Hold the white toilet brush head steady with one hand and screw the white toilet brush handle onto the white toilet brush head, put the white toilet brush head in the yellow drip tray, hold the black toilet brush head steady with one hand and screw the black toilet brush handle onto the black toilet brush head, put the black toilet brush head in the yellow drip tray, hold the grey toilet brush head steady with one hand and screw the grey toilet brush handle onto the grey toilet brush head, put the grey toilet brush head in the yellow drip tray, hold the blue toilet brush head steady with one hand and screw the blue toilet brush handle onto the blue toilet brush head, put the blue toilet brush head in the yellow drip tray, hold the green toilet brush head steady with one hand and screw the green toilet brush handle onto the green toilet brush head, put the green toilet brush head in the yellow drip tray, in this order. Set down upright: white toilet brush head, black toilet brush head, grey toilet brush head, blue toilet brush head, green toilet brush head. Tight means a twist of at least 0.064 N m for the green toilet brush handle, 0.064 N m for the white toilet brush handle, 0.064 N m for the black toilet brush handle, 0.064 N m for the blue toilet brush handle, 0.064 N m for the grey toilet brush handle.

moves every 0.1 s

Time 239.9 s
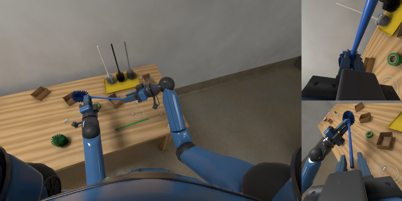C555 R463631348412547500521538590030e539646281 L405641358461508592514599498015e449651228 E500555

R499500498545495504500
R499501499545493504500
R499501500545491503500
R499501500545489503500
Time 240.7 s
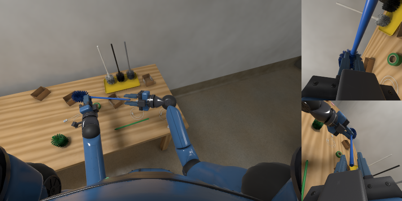C555 R462632348403516519495413548030e544651266 L405641358461508592514599497015e448651228 E500555

R499500499544491494500
R500500499543493492500
R500500499542494492500
R500499500533495495500
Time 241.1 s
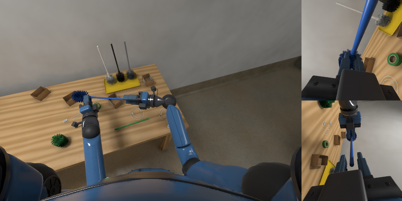C555 R462632348403514517483403483030e544651267 L405641358461508592514599497015e449651228 E500555

R500500500515498498500
R500500500503500499500
R500500500
hold
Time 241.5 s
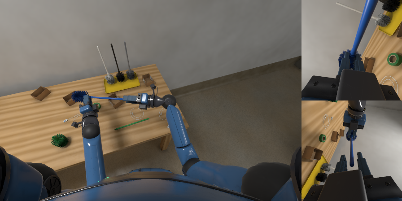C555 R462632348403514517481407470030e544651267 L405641358461508592514599497015e448651228 E500555

R500500500500500500470
hold
hold
hold
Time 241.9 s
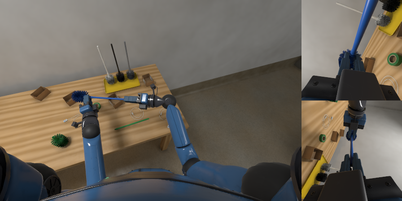C555 R462632348403514517481407470010e544651267 L405641358461508592514599498015e449651228 E500555

hold
hold
R500499500487502503500
R500499500464505507500
